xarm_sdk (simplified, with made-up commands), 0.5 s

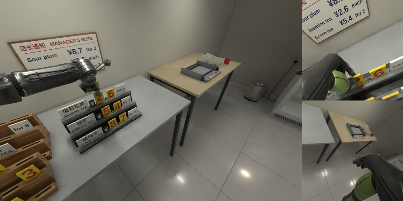R 412 -336 476, 0 0 -100, 100 0 0, 96, tips 15 -12 123, 21 106 124, 4 106 125, -13 107 122, -28 104 102. L 625 385 228, 18 -11 -98, -57 -82 -1, 0, tips 15 -39 124, 16 -55 125, 7 -44 64, -10 -41 58, -21 -40 53. Base. Head 9 37. Camera 109 13 611, 79 12 -61, 15 -99 0
right.set_servo_cartesian([412.0, -336.5, 475.9, -179.9, -0.1, 89.9])
right.set_gripper_position(850)
right.move_thumb(14.9, -12.1, 123.1)
right.move_index(21.1, 105.7, 124.2)
right.move_middle(3.9, 106.3, 125.3)
right.move_ring(-12.5, 106.7, 121.6)
right.move_little(-28.2, 104.4, 102.2)
left.set_servo_cartesian([625.3, 384.8, 228.4, -179.4, -12.1, -35.2])
left.set_gripper_position(0)
left.move_thumb(14.7, -38.8, 124.4)
left.move_index(16.1, -55.3, 125.5)
left.move_middle(6.5, -44.2, 64.5)
left.move_ring(-9.6, -41.4, 57.9)
left.move_little(-21.3, -40.5, 52.9)
base.move(0.0, 0.0, 0.0)
head.move(8.6, 37.3)

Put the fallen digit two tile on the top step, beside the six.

right.set_servo_cartesian([412.2, -336.7, 475.8, -179.9, -0.1, 89.9])
right.move_thumb(14.9, -12.0, 123.1)
left.set_servo_cartesian([625.7, 383.8, 216.2, -179.4, -12.1, -35.3])
left.move_thumb(15.0, -47.0, 121.5)
left.move_index(17.2, -47.2, 122.7)
left.move_middle(6.4, -44.1, 65.1)
left.move_ring(-9.6, -41.5, 57.6)
left.move_little(-21.0, -40.6, 53.0)
